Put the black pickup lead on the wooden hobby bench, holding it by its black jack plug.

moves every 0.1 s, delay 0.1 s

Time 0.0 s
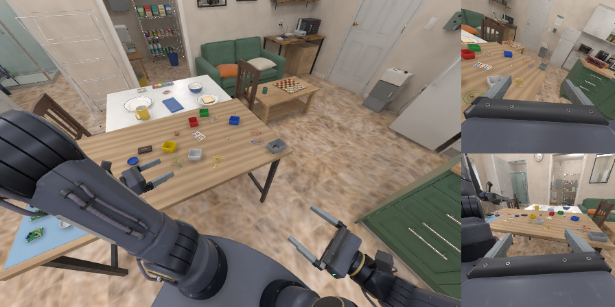C548 R548621285431507572571492569110e588541221 L436618333572515567569474432110e428541279

hold
B503499504
B511495515
L501500500 B522491530
B533487543
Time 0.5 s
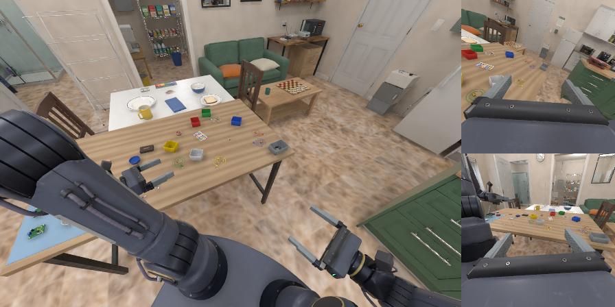C548 R549620285431507572572492569110e587541220 L437618333572515567569474432110e428541280

L502500502 B542484555
R502500501 B549481564
B552481568
B553480571
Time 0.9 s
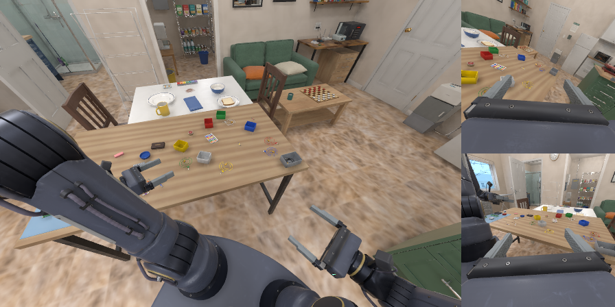C548 R548621285431507572572492569110e585541217 L436618333572515567569474432110e427541279

B553480571
B551481567
B544484557
B537486548
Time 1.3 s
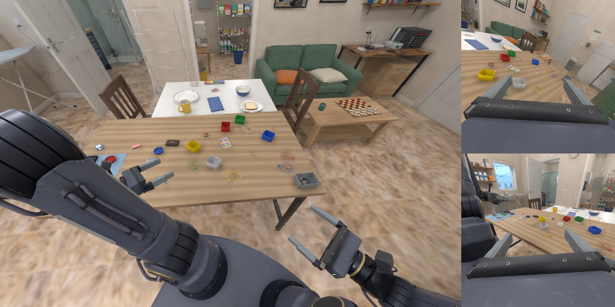C548 R548621285431507572571492570110e585541217 L436618333572515567569474432110e427541279

B526490536
B515494521
hold
hold
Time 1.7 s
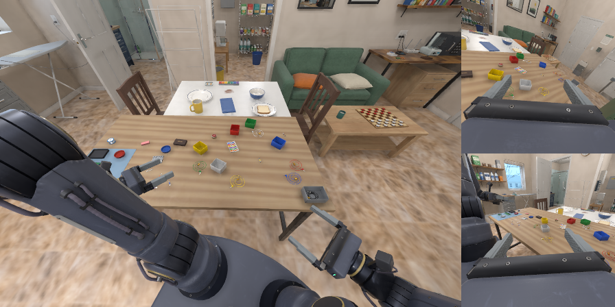C548 R548621285431507572571492570110e587541220 L436618332572515567569474432110e427541279

hold
hold
R510503506497500497483
R520506513494500494465
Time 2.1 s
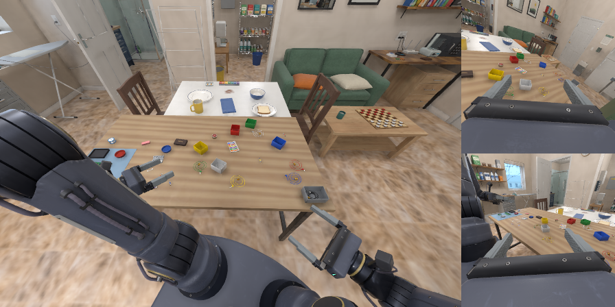C548 R549621285431508572571492570110e588541221 L436618333572515567569474432110e428541279

R531509520491499491500
R540511526488499489460
R543512528487500488469
R543514529487500488466
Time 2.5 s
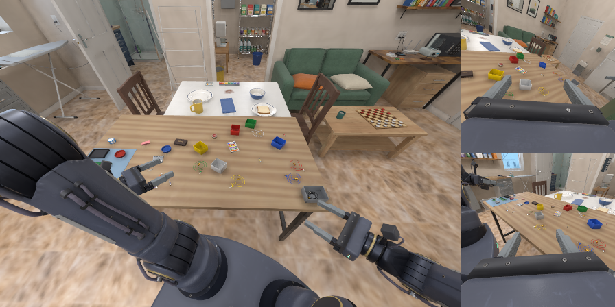C548 R563625295432528568569492572067e585541220 L436618333572515567569474432110e428541279

R544515529486500488500
R544516529486500487477
R542517528487500487500
R542519529487499487490
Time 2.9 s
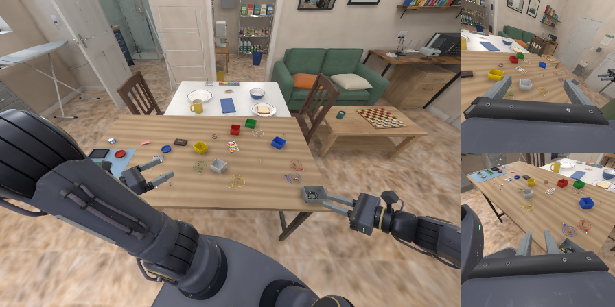C548 R582632308440553559567495574023e591543226 L436618333572515567569474432110e428541279

R540521529487499488500
R538523529487500488500
R536527529487500487500
R532530529487500487500
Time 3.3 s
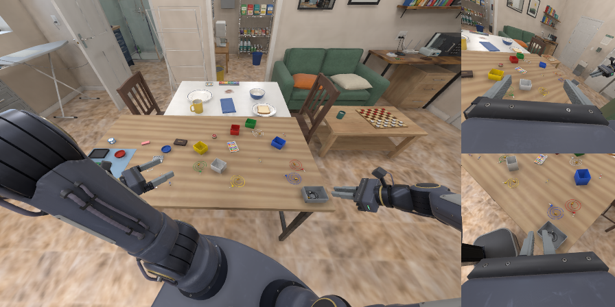C548 R599641321451574546566497575016e598548239 L436618333572515567569474432110e428541279

R523535526487500488500
R514537521488499489500
R506531514491499491500
R500521506495500494500
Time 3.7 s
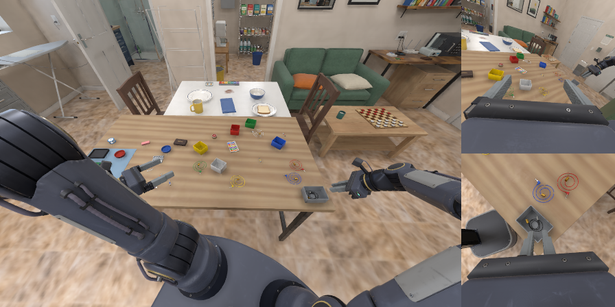C548 R608656332464588530564500577016e601556257 L436618333572515567569474432110e428541279

R498509500498500497500 L499499498
hold
hold
hold
hold
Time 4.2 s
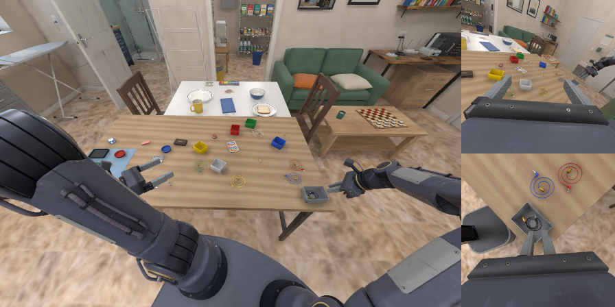C548 R608660333467590527564500577016e600558262 L436618333572515567569474432110e428541279

hold
hold
R499499499
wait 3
R499502499499501498500
R497506501497501496500
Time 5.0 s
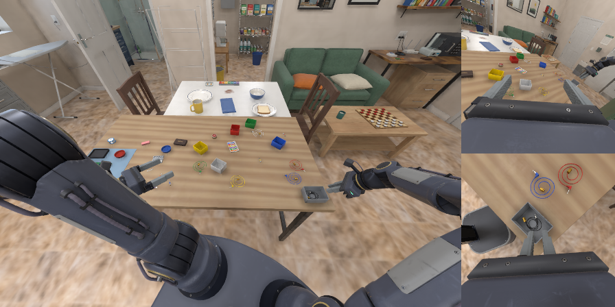C548 R608660333467590527564500577016e600558262 L436618333572515567569474432110e428541279

R493511503495501493500
R490515504493502491500
R489517504492503489500
R490518504492503488500
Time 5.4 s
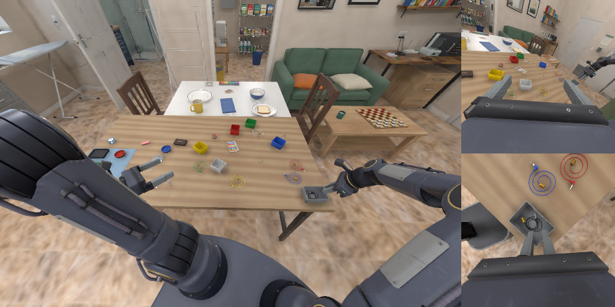C548 R605665335477595521566499575016e595558268 L436618333572515567569474432110e428541279

R493518504493502491500
R494519503495502493500
R497519502
R498516501
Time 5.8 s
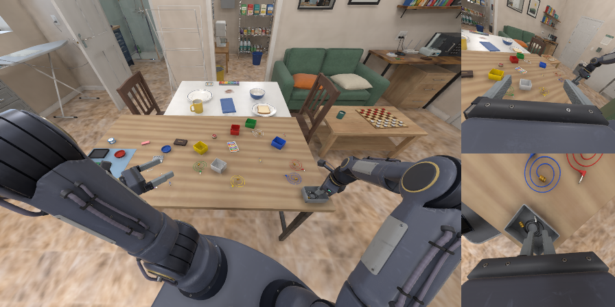C548 R602673337491599512569498573016e586560278 L436618333572515567569474432110e428541279

R499513500500500500500
R499510500500500500484
R499507500
hold
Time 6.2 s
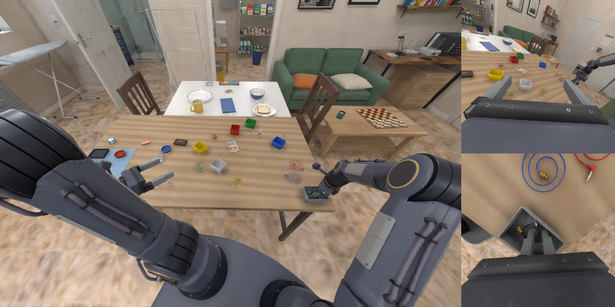C548 R601679337492599511569497573016e586563282 L436618333572515567569474432110e428541279

R500501499
hold
hold
R499495499
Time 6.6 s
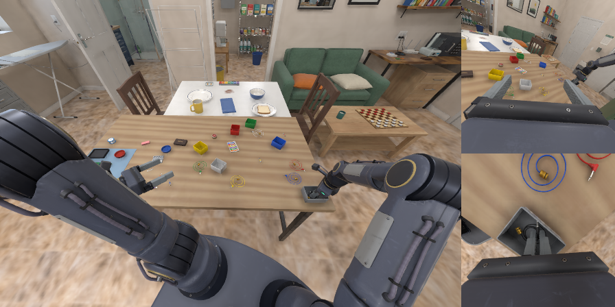C548 R601680337492599511569497573006e586564282 L436618333572515567569474432110e428541279

R497488498
R495478498
R494470497501500501500
R493458497504501504500
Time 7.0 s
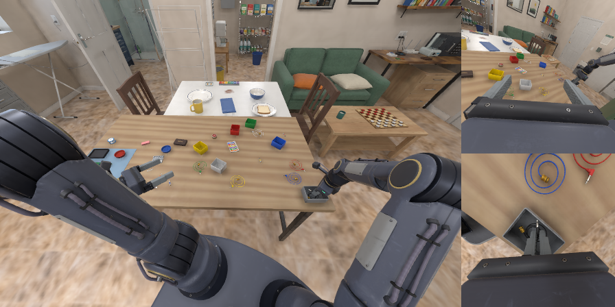C548 R600675337492599512569497573006e585561280 L436618333572515567569474432110e428541279

R492447497507503507500
R492441496509503509500
R492437497509503509500
R493437497508504509500
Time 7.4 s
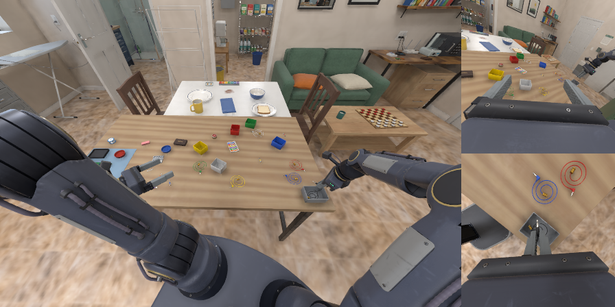C548 R596654336484596521571496570006e584550265 L436618333572515567569474432110e428541279

R494435498508504509500
R495435498508504508500
R496435498508504507500
R497436498508504507500
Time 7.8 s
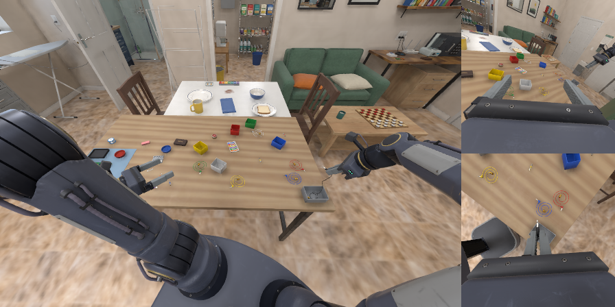C548 R594626335474590534576497565006e583542248 L436618333572515567569474432110e428541279

R498435499507505506500
R499436499506505506500
R499437499506504505500
R497437501506505505500
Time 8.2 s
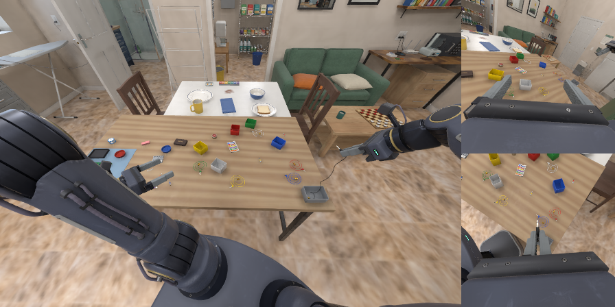C548 R593597335469583546581498559006e582539237 L436618333572515567569474432110e428541279

R493439503505505504500
R487445504505505504500
R482453506505505503500
R479463507504505503500
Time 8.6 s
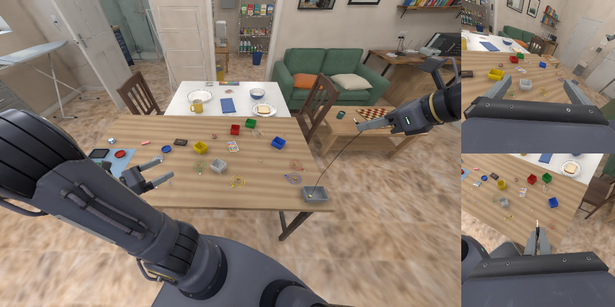C548 R590571336467577555585499553006e580538233 L436618333572515567569474432110e428541279

R479474507503505502500
R479484507502504502500
R479492507502504501500
R479497507502503501500
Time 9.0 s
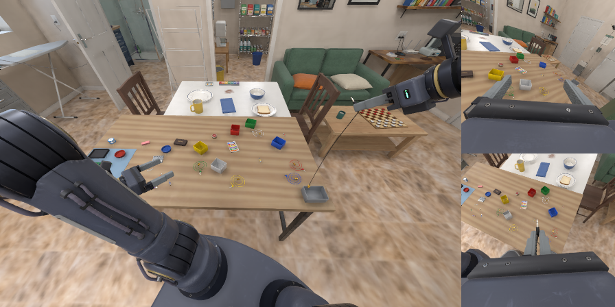C548 R581559340469574560589500546006e578538232 L436618333572515567569474432110e428541279

R479499507501502501500
R479499507
R479499507501501500500
R479500506
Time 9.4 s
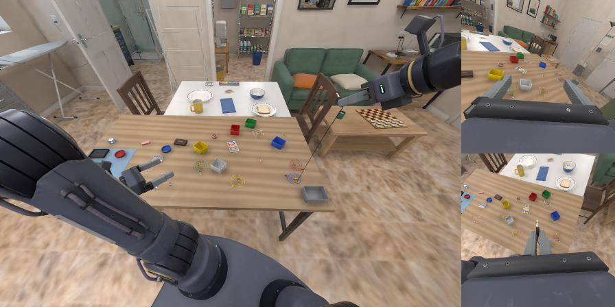C548 R571558343470572562590500543006e577537233 L436618333572515567569474432110e428541279

R481500506
R485500505
R490499503
R496499500
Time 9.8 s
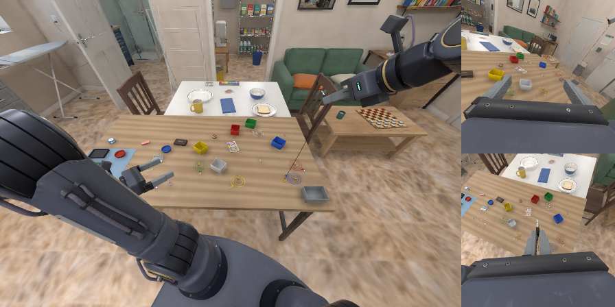C548 R563558347471572563590500543006e576537234 L436618333572515567569474432110e428541279

hold
hold
hold
hold
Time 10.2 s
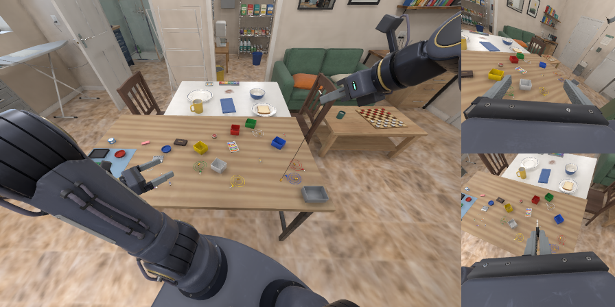C548 R562558347470572563590500543006e575537235 L436618333572515567569474432110e428541279

hold
hold
hold
hold
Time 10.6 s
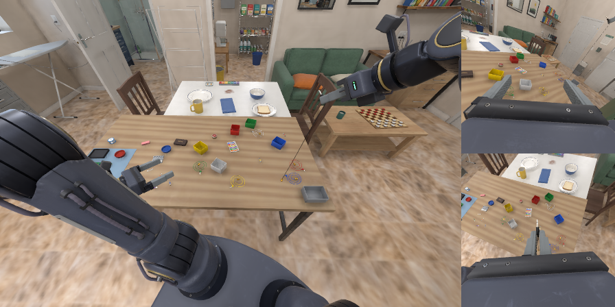C548 R562558347470572563590500543006e575537235 L436618333572515567569474432110e428541279

hold
hold
hold
hold
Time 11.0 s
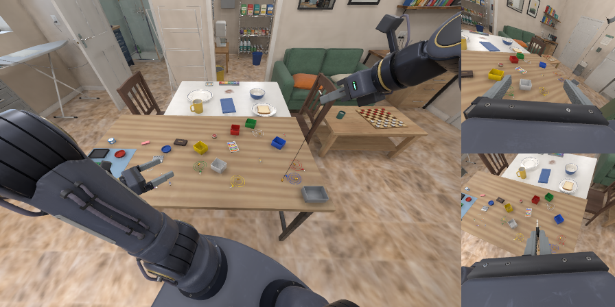C548 R562558347470572563590500543006e575537235 L436618333572515567569474432110e428541279

hold
hold
hold
R499511499
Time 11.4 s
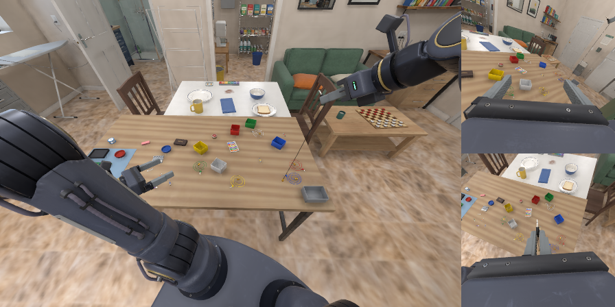C548 R562558347470572563590500543006e575537235 L436618333572515567569474432110e428541279

R498525501
R496539504
R493547506
R486545514499500499500
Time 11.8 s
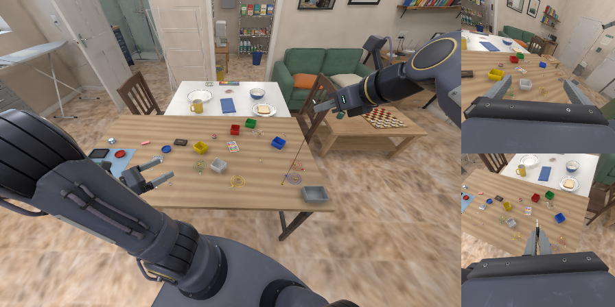C548 R561569348470572563590500543006e576537234 L436618333572515567569474432110e428541279

R477538523498499499500
R468525531497497499500
R463513536497496498500
R462507538497497497500
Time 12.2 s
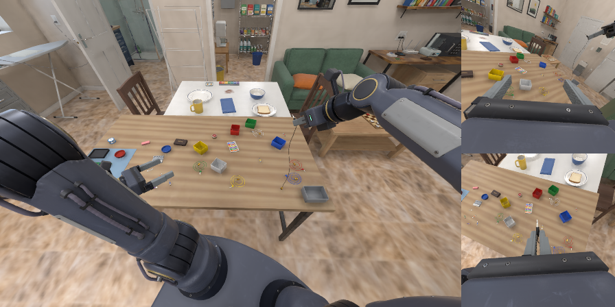C548 R551585358470574560589500545006e573538244 L436618333572515567569474432110e428541279

R462507537498497498500
R462506537498496498500
R463506537497496498500
R463510537497497498500
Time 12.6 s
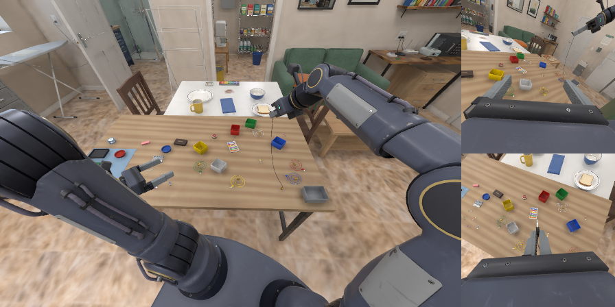C548 R534589375470578555587499550006e563543265 L436618333572515567569474432110e428541279

R466516534497497498500
R472528527497496498500
R481541519498496498500
R491550509498497498500e498518518
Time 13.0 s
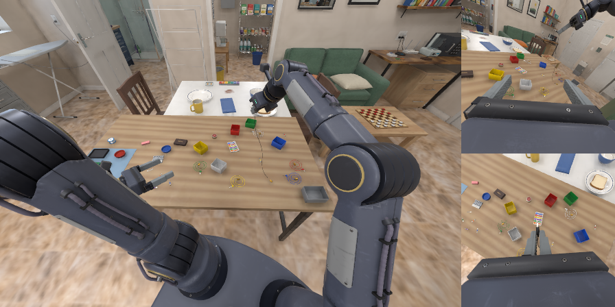C548 R519597389470582548584499554006e552556284 L436618333572515567569474432110e429541279

R498553501497497498500e504513512
R501554498497496498500
R500554498497496498500
R500555499496496498500
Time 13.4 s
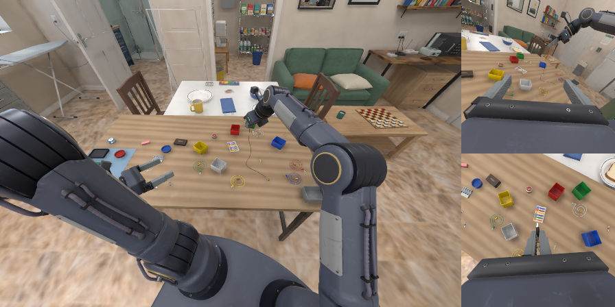C548 R517620392470585543581499559006e551562291 L436618332572515567569474432110e429540279

R501555499496496498500
R501556498497497498500
R500554498497497498500
R500554498497496498500
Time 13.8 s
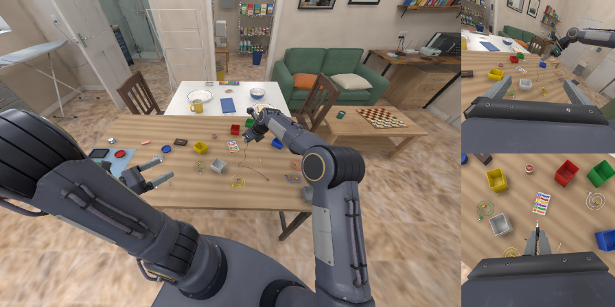C548 R517644392471589536577500563006e551571297 L436618332572515567569474432110e428540279

R500552499497497498500
R501547499
R501541499
R501533498
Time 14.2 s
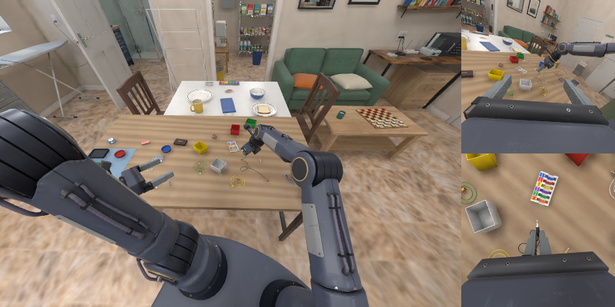C548 R517667392472591531575500566006e550583303 L436618332572515567569474432110e429540279

R500524498
R500514499
R500509499
R501503499
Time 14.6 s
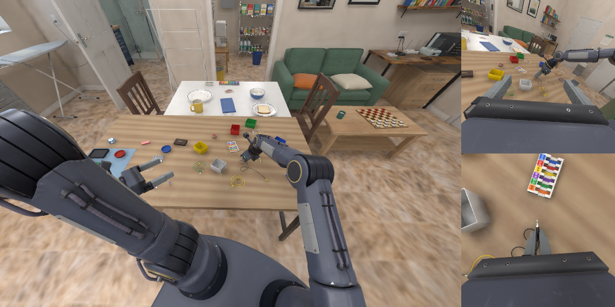C548 R517679392472591531575500566006e550589306 L436618332572515567569474432110e429540279

hold
hold
R500499499
R500499499500499500524
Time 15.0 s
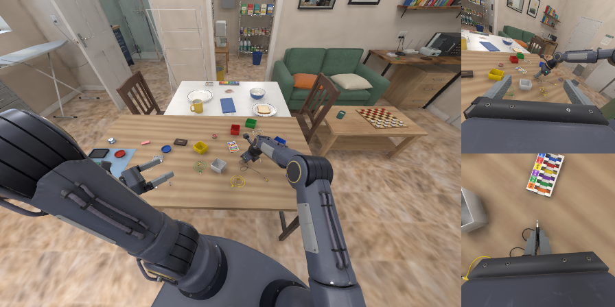C548 R517680392472591531575500566006e550589306 L436618332572515567569474432110e429540279

hold
hold
hold
hold
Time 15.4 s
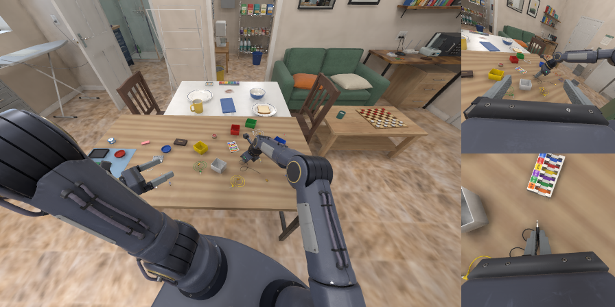C548 R517680392472591531574500567010e550590306 L436618332572515567569474432110e429540279

hold
R501498498
R501492497
R502484496
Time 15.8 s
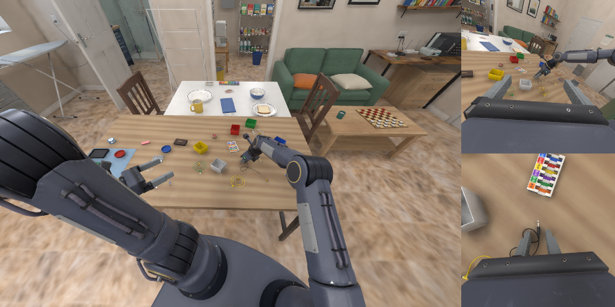C548 R517680392472591531574500567030e550590306 L436618332572515567569474432110e429540279

R504472491
R506463484
R507457479
R508459475e512462478
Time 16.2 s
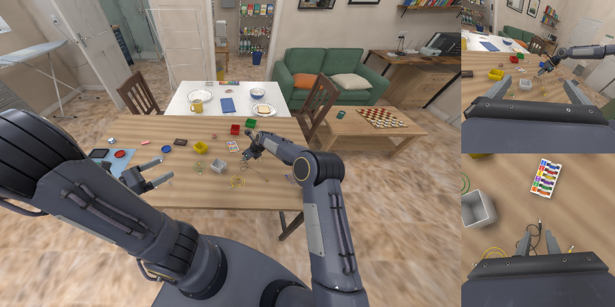C548 R518669388472591531574500567030e552579302 L436618332572515567569474432110e428540278

R508461472e512464475
R508461470e511464472
R508464469
R507468471
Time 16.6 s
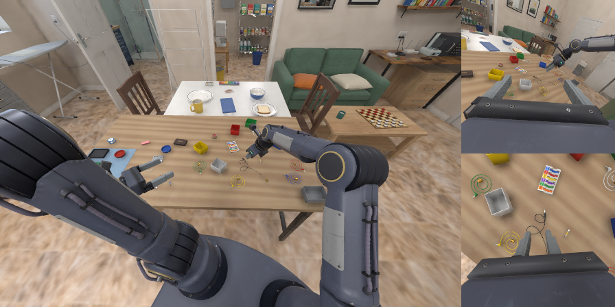C548 R522652377472591532574500567030e557563291 L436618333572515567569474432110e428541279

R506477477
R503485485
R502493492
hold
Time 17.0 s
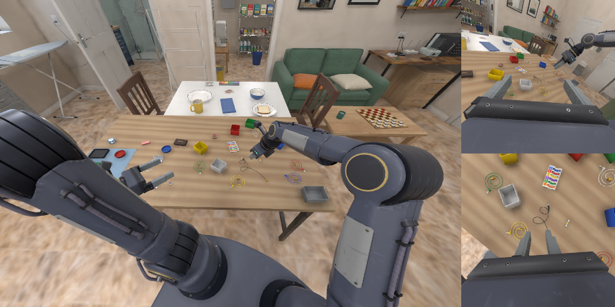C548 R524642367472591531574500567030e559554281 L436618333572515567569474432110e428541279

hold
hold
hold
hold
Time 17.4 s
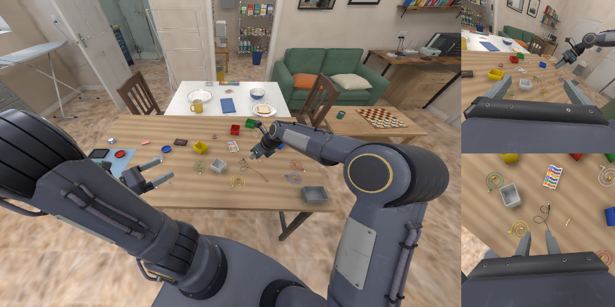C548 R524642367472591531574500567030e560553281 L436618333572515567569474432110e428541279

R500499499
hold
hold
hold
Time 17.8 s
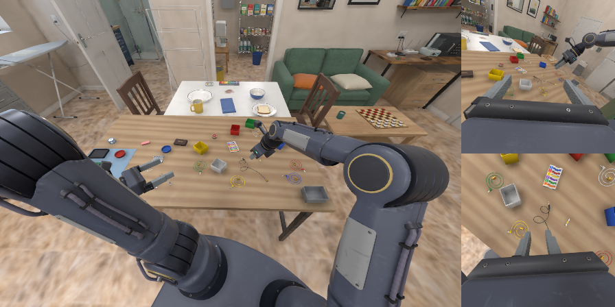C548 R524642367472591531574500567030e560553281 L436618333572515567569474432110e428541279

hold
hold
hold
hold
